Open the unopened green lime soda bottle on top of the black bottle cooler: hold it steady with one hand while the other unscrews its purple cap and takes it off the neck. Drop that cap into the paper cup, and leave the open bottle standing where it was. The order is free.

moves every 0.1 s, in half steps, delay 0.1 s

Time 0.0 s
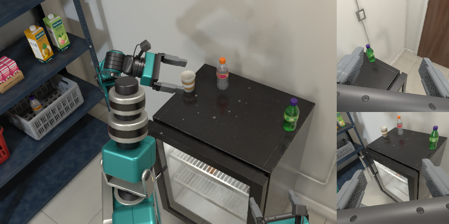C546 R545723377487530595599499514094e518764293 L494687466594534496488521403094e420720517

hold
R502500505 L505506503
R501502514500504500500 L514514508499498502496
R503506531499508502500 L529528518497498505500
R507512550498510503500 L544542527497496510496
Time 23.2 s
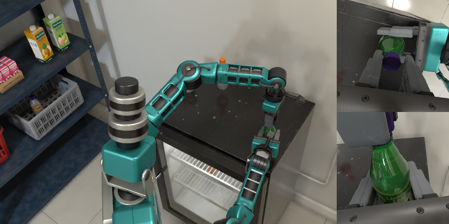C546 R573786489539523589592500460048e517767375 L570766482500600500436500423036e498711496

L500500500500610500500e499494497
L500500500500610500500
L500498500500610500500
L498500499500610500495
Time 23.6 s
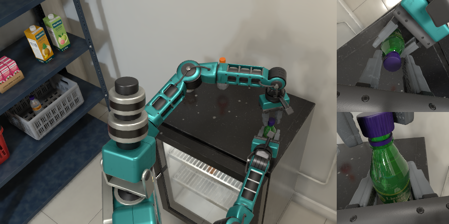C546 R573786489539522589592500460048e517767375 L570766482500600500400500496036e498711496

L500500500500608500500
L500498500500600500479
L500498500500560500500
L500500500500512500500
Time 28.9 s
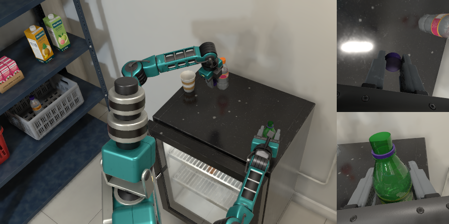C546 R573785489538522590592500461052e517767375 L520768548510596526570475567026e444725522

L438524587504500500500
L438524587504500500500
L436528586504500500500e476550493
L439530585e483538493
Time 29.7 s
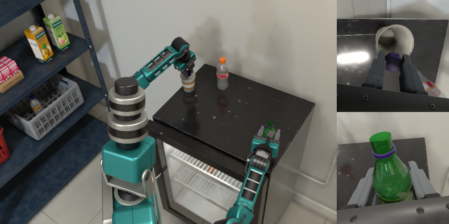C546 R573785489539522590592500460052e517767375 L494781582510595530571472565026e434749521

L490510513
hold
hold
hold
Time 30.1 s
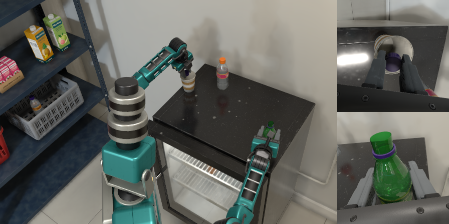C546 R573785489539522590592500460052e517767375 L493783584510595530571472565026e434750520

R500502500500500500526 L507500508
L510500515500500500514
R495502493 L507498513
R490498481 L503498504
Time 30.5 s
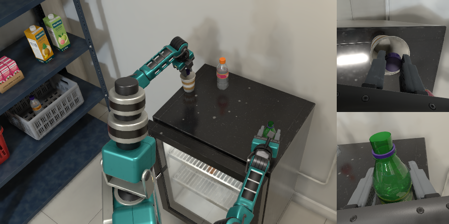C546 R573785489539522590592500461052e517767375 L494783586510595530571472565027e435747521

R483492461 L506490494500504500500
R477484443 L513482485502510501500
R473480430500500500500 L525468468506518501500
R470480426e496546425 L535460453508524502500
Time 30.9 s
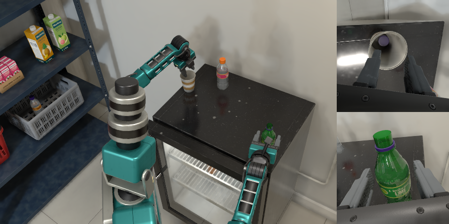C546 R569783479539523589592500460072e516778365 L496780584511595531574472560040e435746521

R470482431 L543458444507530504500
R472484439 L550462436507534504500
R479488456 L550464432509536505500
R487490474 L550468432509536505500
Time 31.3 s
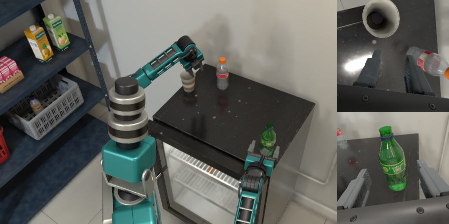C546 R563780464539523589592500460078e515787351 L506771571516593533587470539040e435746521

R494496490 L551472430507536504500
L552474428507534504503
L550476427509534505500
R500498500 L550478427510536503500
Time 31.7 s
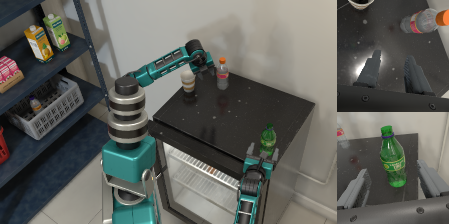C546 R562779462539523589592500460078e514788347 L517765555522591534595472513040e437741522

L550480427510536503500
L550480427510536503500
L551482425510536503500
L553484426510534503500
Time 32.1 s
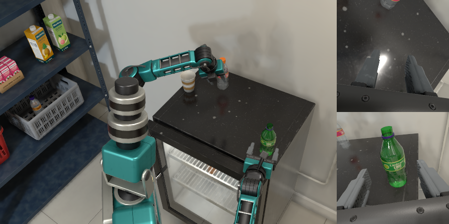C546 R562779462538523589592500460078e514788347 L528760539529589535596475484043e441731522

L550488427510534503500
L551490425510536503500e535452490
L551490425510536503500e539454488
L552492424511534501500e541452484
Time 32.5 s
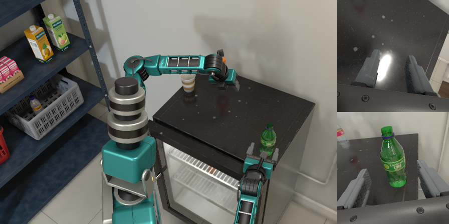C546 R562779462539523589592500460078e514788347 L540757523535587533588481457043e448719521

L551494425511534501500e545456482
L551496425512536502500
L553498426513534501500
L552502424512534500503
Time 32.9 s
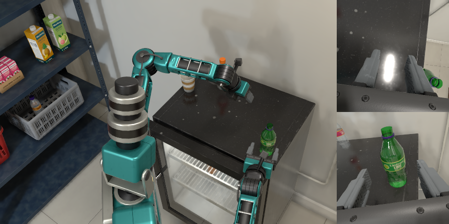C546 R562779462539523589592500460078e514788347 L551756506542585532574488434043e458708516

L552506424511534501500
L550510427512534502500
L547514432512532500500
L540516440510528499500e545496477
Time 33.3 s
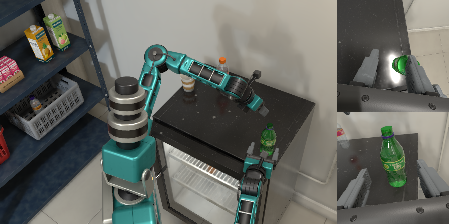C546 R562779462539523589592500460078e514788347 L563758489549583528555496417046e471701509

L528514458507520499500
L516510475504512500500
L509504489
hold
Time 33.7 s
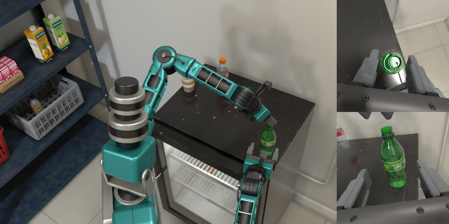C546 R562779462538523590592500461078e514788347 L568761481552581525544500410046e478700505

hold
hold
hold
L495504493
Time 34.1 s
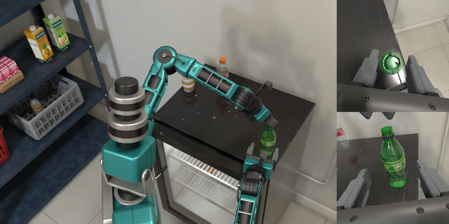C546 R562779462538523590592500461078e514788347 L569761481552581525544500410046e479700505

L493512487
L500526491
L507538499500502500496
L509536505
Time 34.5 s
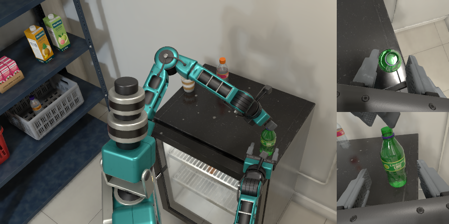C546 R562779462538523590592500461078e514788347 L568765479552581525544500410046e480700504

L507524504
L503512499
hold
L500500500
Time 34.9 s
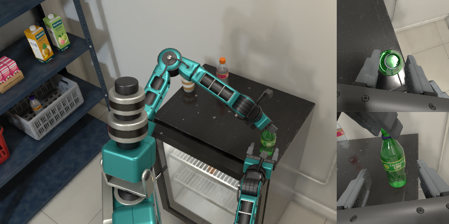C546 R562779462538523590592500461078e514788347 L569770480552581525543500410042e482702504

L500500500500500500496
hold
L500500500500500500496
hold
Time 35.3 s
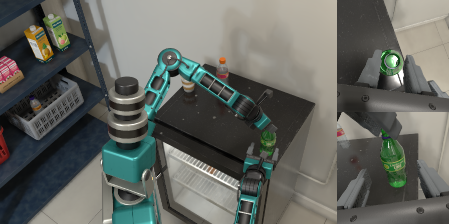C546 R562779462538523590592500461078e514788347 L569770480553581525543500410034e482702504

L500500500500500500496
hold
L500500500500500500496
hold
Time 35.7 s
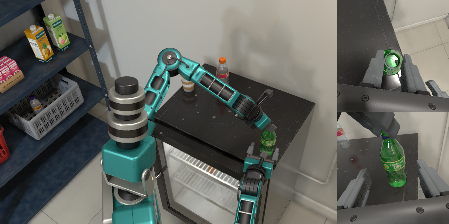C546 R562779462538523590592500461078e514788347 L569770480553581525543500410026e482702504

L500500500500500500496
hold
L500500500500500500496
hold
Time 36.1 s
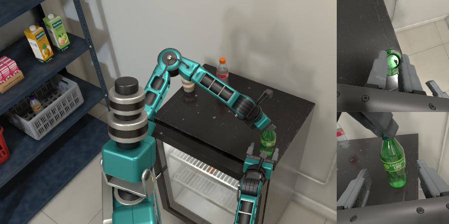C546 R562779462538523590592500461078e514788347 L569770480552581525543500410022e482702504

hold
hold
L502492501
L503486504
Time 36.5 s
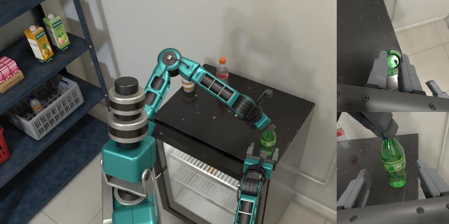C546 R562779462538523590592500461078e514788347 L569770480552582525543500410022e482702504

L514482512
L524486523
L534490533
L540494543
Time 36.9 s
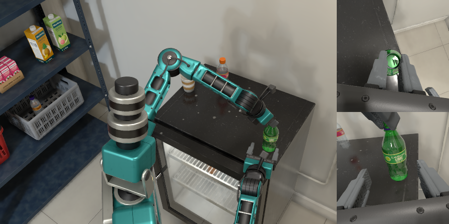C546 R562779462538523590592500461078e514788347 L573767484552582525543500410022e482702504

L545496546501500498500
L547498547
L547498547
L546498549e525522493
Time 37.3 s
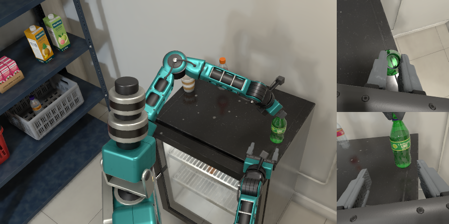C546 R562779462538523589592500460078e514788347 L583767494552582525543500410022e486704503

L547496547e528524491
L545498546e530522487
L541498541e528520486
L534498537
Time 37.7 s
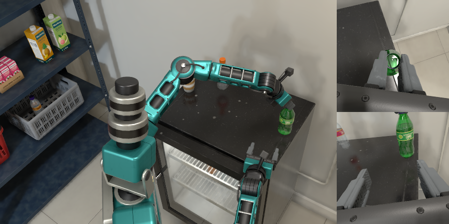C546 R562779462538523589592500460078e514788347 L593767505552582525543500410022e492709500

L527504526
L516510516
L508512507
L501510503
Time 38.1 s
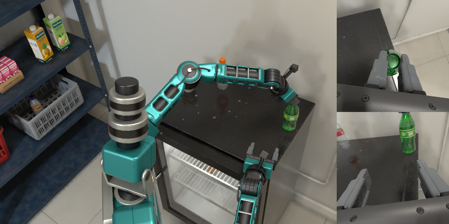C546 R562779462538523590592500461078e514788347 L599769510553581525543500410022e496713498

hold
hold
hold
L500500500500500500522
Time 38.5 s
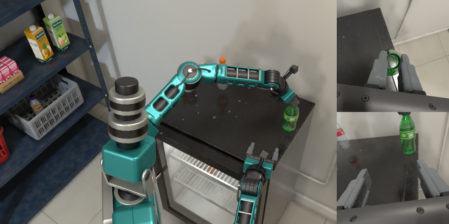C546 R562779462538523590592500461078e514788347 L599770510553581525543500410022e497713498

hold
hold
hold
hold
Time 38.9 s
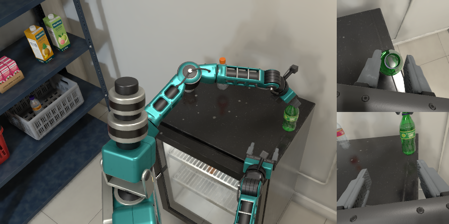C546 R562779462538523590592500461078e514788347 L599769510553581525543500410043e497713498

hold
L498496499500500500503
L495486497
L485466494500500500507
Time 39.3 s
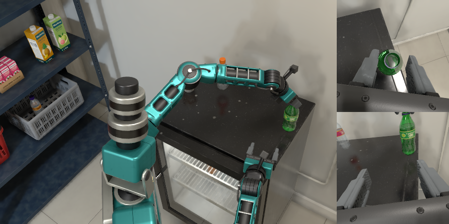C546 R562779462538523590592500461078e514788347 L598769510553581525543500410047e497713498

L476446489
L473434487500500500508
L470430488e475468509
L476442489e478478506
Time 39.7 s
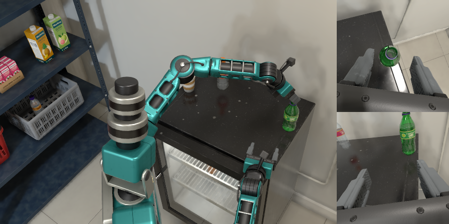C546 R562779462538522590592500461078e514788347 L593757507553581525543500410062e492707500

L484460491e486486504
R500500500 L491480495
hold
L500498500500498500503
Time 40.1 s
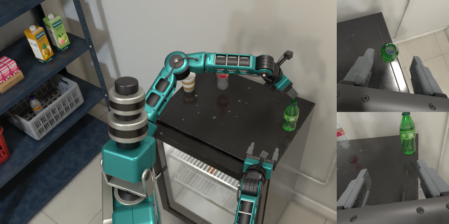C546 R562779462538523590592500461078e514788347 L590749506553581525543500410062e488703501

L500500500
hold
hold
hold
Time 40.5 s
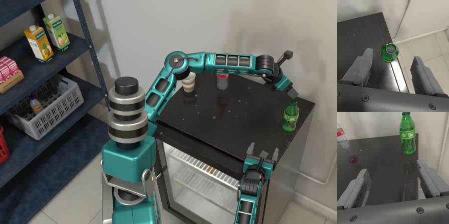C546 R562779462538523590592500461078e514788347 L590749506553581525544500410065e488703501

hold
hold
hold
hold
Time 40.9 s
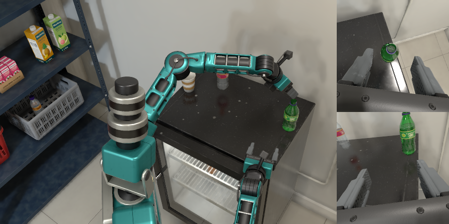C546 R562779462538523590592500461078e514788347 L590749506553581525544500410065e488703501

hold
hold
hold
hold
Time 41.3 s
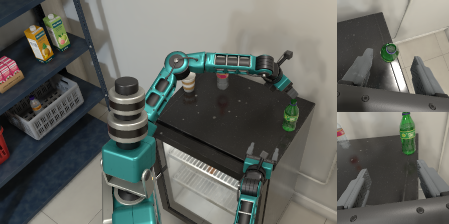C546 R562779462538523590592500461078e514788347 L590749506553581525544500410065e488703501

hold
hold
hold
hold
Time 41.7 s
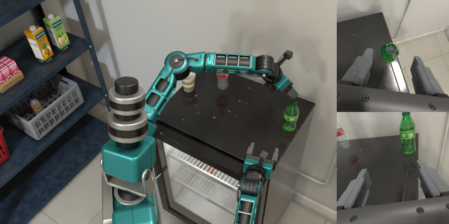C546 R562779462538523590592500461078e514788347 L590749506553581525544500410065e488703501

hold
hold
hold
hold
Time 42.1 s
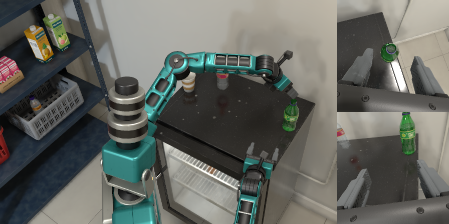C546 R562779462538523590592500461078e514788347 L590749506553581525544500410065e488703501

done
